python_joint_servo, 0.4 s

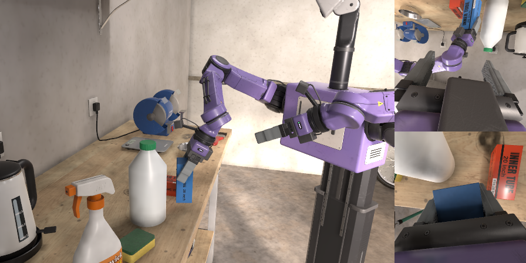R joints 117 25 57 96 60 84 75, 592 -139 121, 41 -23 -88, -50 -87 0, 64. L joints 156 61 34 125 -7 -33 130, 463 92 296, 29 -84 -46, 95 31 3, 94. Torso joints 789. Camera 1122 706 547, -55 -79 -28, -83 56 4
right.servo_j([2.047, 0.441, 0.994, 1.674, 1.044, 1.464, 1.313])
right.gripper.move(0.064)
left.servo_j([2.722, 1.058, 0.588, 2.178, -0.129, -0.575, 2.267])
left.gripper.move(0.094)
torso.move(0.789)

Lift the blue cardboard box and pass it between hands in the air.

right.servo_j([1.988, 0.430, 0.977, 1.668, 1.004, 1.423, 1.368])
right.gripper.move(0.059)
left.servo_j([2.566, 1.142, 0.772, 2.177, -0.346, -0.620, 1.627])
